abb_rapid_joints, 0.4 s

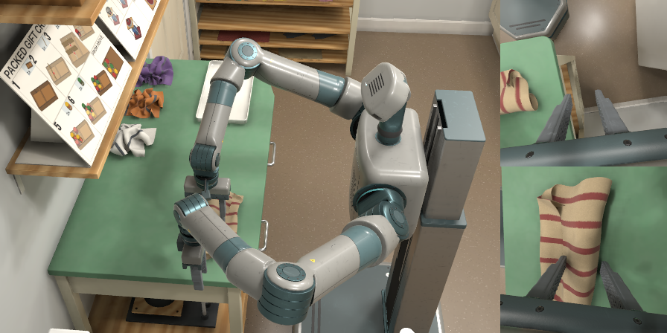R joints 114 5 -116 97 -67 66 -8, 549 59 820, 0 0 -100, 100 0 0, 64. L joints 130 53 -125 113 110 -80 51, 532 327 896, -1 0 -100, 1 100 0, 44. Torso joints 526. Base. Camera 289 1256 2195, 8 -72 -69, -100 -10 -2
T_ROB_R: MoveAbsJ [114.3,4.9,-115.5,96.8,-66.7,65.9,-8.4], vmax, fine, tool0;
T_ROB_R: g_MoveTo 63.8;
T_ROB_L: MoveAbsJ [129.5,53.2,-124.8,113.5,110.2,-80.3,50.6], vmax, fine, tool0;
T_ROB_L: g_MoveTo 43.8;
Set_torso [526.4];
Set_base [0.0,0.0,0.0];

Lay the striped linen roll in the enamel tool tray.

T_ROB_R: MoveAbsJ [114.1,4.9,-115.7,96.8,-66.9,65.7,-8.3], vmax, fine, tool0;
Set_base [-0.1,0.2,0.0];
